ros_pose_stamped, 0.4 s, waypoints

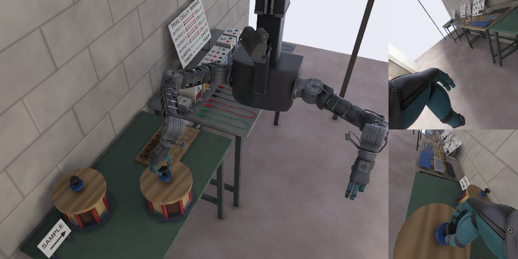R 697 -254 243, -10 8 -99, 77 -63 -13, 29, tips 15 25 124, 23 68 125, 6 69 125, -10 40 61. L 547 488 283, -3 2 -100, -100 4 3, 71, tips 15 -4 124, 24 -90 125, 6 -89 125, -10 -41 66. Base. Camera 1488 306 1434, -63 -32 -71, -39 92 -6
right_pose: {position: {x: 0.6968, y: -0.2539, z: 0.2426}, orientation: {x: -0.903, y: -0.425, z: 0.026, w: 0.058}}
right_gripper: {position: 0.0290}
right_thumb: {thumb_x: 0.0152, thumb_y: 0.0247, thumb_z: 0.1244}
right_index: {index_x: 0.0231, index_y: 0.0684, index_z: 0.1253}
right_middle: {middle_x: 0.0058, middle_y: 0.0688, middle_z: 0.1254}
right_ring: {ring_x: -0.0098, ring_y: 0.0405, ring_z: 0.0606}
left_pose: {position: {x: 0.5466, y: 0.4884, z: 0.2828}, orientation: {x: 0.691, y: -0.722, z: -0.017, w: 0.004}}
left_gripper: {position: 0.0706}
left_thumb: {thumb_x: 0.0151, thumb_y: -0.0039, thumb_z: 0.1244}
left_index: {index_x: 0.0238, index_y: -0.0897, index_z: 0.1254}
left_middle: {middle_x: 0.0063, middle_y: -0.0895, middle_z: 0.1252}
left_ring: {ring_x: -0.0098, ring_y: -0.0406, ring_z: 0.0661}
base: {forward: 0.0000, left: 0.0000, turn_left: 0.000}

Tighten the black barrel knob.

right_pose: {position: {x: 0.6967, y: -0.2548, z: 0.2426}, orientation: {x: -0.997, y: -0.041, z: 0.006, w: 0.062}}
right_gripper: {position: 0.0144}
right_thumb: {thumb_x: 0.0181, thumb_y: 0.0580, thumb_z: 0.1121}
right_index: {index_x: 0.0213, index_y: 0.0512, index_z: 0.1204}
right_middle: {middle_x: 0.0052, middle_y: 0.0506, middle_z: 0.1185}
right_ring: {ring_x: -0.0098, ring_y: 0.0415, ring_z: 0.0570}
left_pose: {position: {x: 0.5466, y: 0.4881, z: 0.2825}, orientation: {x: 0.691, y: -0.722, z: -0.016, w: 0.004}}
left_gripper: {position: 0.0704}
left_thumb: {thumb_x: 0.0151, thumb_y: -0.0038, thumb_z: 0.1244}
left_index: {index_x: 0.0238, index_y: -0.0895, index_z: 0.1254}
left_middle: {middle_x: 0.0055, middle_y: -0.0896, middle_z: 0.1252}
left_ring: {ring_x: -0.0098, ring_y: -0.0403, ring_z: 0.0654}
